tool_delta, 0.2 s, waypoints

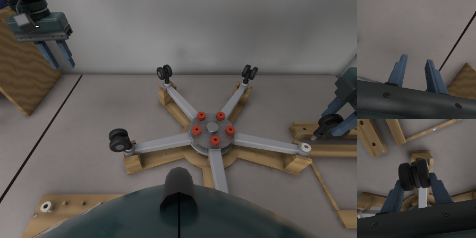R 385 318 266, 0 100 0, -13 0 -99, 45. L -329 255 430, 0 100 0, -99 0 -15, 33. Base. Head 0 49. Camera 527, 0 76 65, 100 0 0

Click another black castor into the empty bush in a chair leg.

R493513511499499520489 L500500500 B500500500
